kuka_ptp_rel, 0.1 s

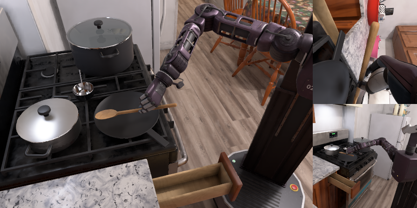R joints 54 100 -67 107 44 -24 -2, 462 -521 1044, 42 -62 -67, 87 49 8, 1, tips 14 29 104, 14 48 106, 6 38 53, -9 36 47, -18 35 43. Torso joints 689. Camera 941 -168 1640, -62 -37 -70, -51 86 -1

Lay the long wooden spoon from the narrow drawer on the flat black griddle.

PTP_REL {A1 -0.26, A2 1.05, A3 -2.25, A4 -2.52, A5 -0.54, A6 4.78, A7 1.19}
GRIP(0.0)
